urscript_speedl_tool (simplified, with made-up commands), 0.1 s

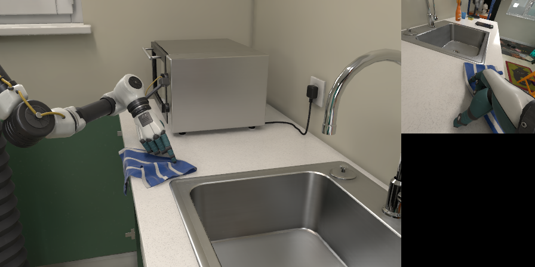R -88 453 1041, 43 90 10, 24 0 -97, 67, tips 15 -12 123, 16 96 126, 6 43 74, -10 41 66, -22 39 60. Camera 1377, 0 35 94, 100 0 0

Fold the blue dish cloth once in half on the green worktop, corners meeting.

speedl(in_tool([0.058, -0.002, 0.019, 0.00, 0.00, 0.00]), a=5)
rq_move(79)
set_thumb([0.000, 0.000, 0.000])
set_index([0.000, 0.000, 0.000])
set_middle([0.000, 0.000, 0.000])
set_ring([0.000, 0.000, 0.000])
set_little([0.000, 0.000, 0.000])
